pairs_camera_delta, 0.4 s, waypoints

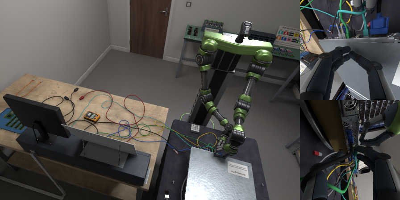R 539 399 1381, -60 45 -66, 9 -78 -61, 31, tips 0 -24 146, 12 23 146, -12 23 147. L 488 405 1281, -61 52 60, 65 76 -1, 0, tips 0 6 143, 12 -7 146, -12 -5 147. Base. Camera 2107, 8 -70 -70

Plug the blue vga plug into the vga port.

R: position x=-4 y=-3 z=-3 rotation rx=+0.9 ry=-0.3 rz=+0.4 grip=+1 thumb thumb_x=+0 thumb_y=-1 thumb_z=+0 index index_x=+0 index_y=-1 index_z=+0 middle middle_x=+0 middle_y=+0 middle_z=+0 | L: position x=+0 y=-1 z=-1 rotation rx=+0.0 ry=+0.3 rz=-0.3 thumb thumb_x=+0 thumb_y=-23 thumb_z=-13 index index_x=+0 index_y=+19 index_z=-10 middle middle_x=+0 middle_y=+20 middle_z=-11 | base forward=+0 left=+1 turn_left=+0.0
